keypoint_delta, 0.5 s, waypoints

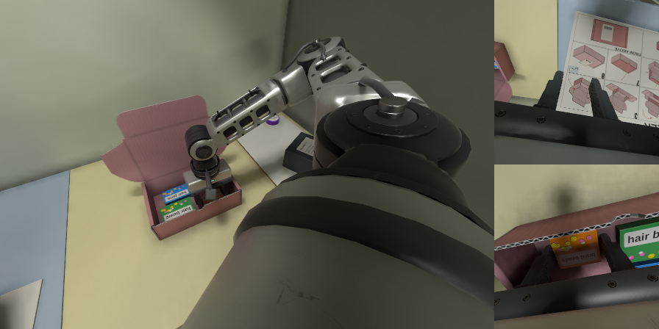R -99 486 340, 0 100 0, -88 0 -47, 67. L -399 241 -38, -15 94 31, -91 0 -43, 40. Base. Head -60 45. Camera 504, 0 71 70, 100 0 0

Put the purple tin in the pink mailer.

R508433506499501500498500502 L500500500 B500500500
